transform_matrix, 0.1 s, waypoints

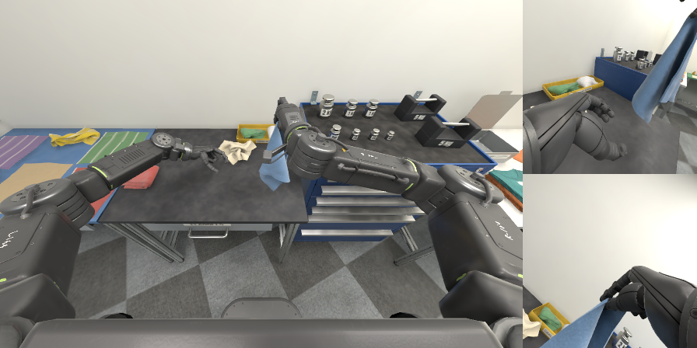R 555 -49 1162, 70 12 -71, 70 12 71, 14, tips 8 41 104, 20 45 106, 4 89 106, -8 35 48, -18 34 44. L 577 152 962, -39 -66 -64, -86 51 0, 44, tips 13 -11 105, 20 -67 105, 5 -68 105, -8 -34 56, -18 -33 50. Base. Head 0 50. Camera 132 1 1447, 64 0 -77, 0 -100 0
right matrix: -0.169 0.696 0.698 0.555 0.986 0.118 0.121 -0.049 0.002 0.709 -0.706 1.162; gripper: 0.014; thumb: 0.008 0.041 0.104; index: 0.020 0.045 0.106; middle: 0.004 0.089 0.106; ring: -0.008 0.035 0.048; little: -0.018 0.034 0.044
left matrix: -0.324 -0.863 -0.388 0.577 -0.554 0.506 -0.662 0.152 0.767 0.001 -0.641 0.962; gripper: 0.044; thumb: 0.013 -0.011 0.105; index: 0.020 -0.067 0.105; middle: 0.005 -0.068 0.105; ring: -0.008 -0.034 0.056; little: -0.018 -0.033 0.050
base: 0.000 0.000 0.000
head: -0.001 0.874

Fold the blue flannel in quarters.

right matrix: -0.170 0.699 0.694 0.555 0.986 0.117 0.123 -0.048 0.004 0.705 -0.709 1.162; gripper: 0.000; thumb: 0.014 0.055 0.098; index: 0.017 0.031 0.101; little: -0.017 0.034 0.043
left matrix: -0.329 -0.861 -0.387 0.578 -0.558 0.508 -0.656 0.153 0.762 0.000 -0.648 0.962; gripper: 0.045; middle: 0.005 -0.069 0.105; ring: -0.007 -0.034 0.055; little: -0.018 -0.033 0.049
head: 0.001 0.874
